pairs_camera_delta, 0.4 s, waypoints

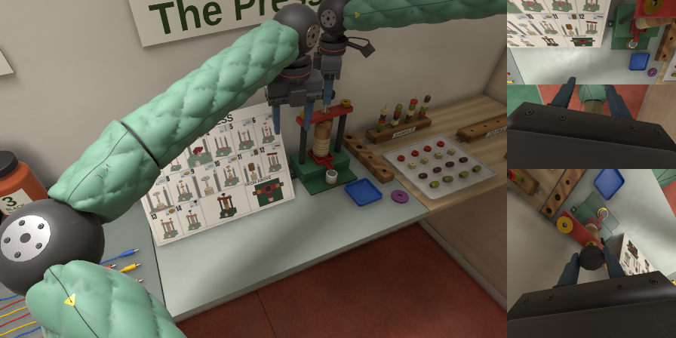R 202 -204 851, 5 73 68, -19 67 -72, 43. L 86 -97 696, 6 72 69, 99 -15 7, 57. Base. Camera 725, -6 -72 -69

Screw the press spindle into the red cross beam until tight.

R: position x=-1 y=+1 z=+0 rotation rx=+0.3 ry=-9.4 rz=-8.8 grip=+15 | L: position x=-1 y=+0 z=-1 | base forward=+0 left=+0 turn_left=+0.0
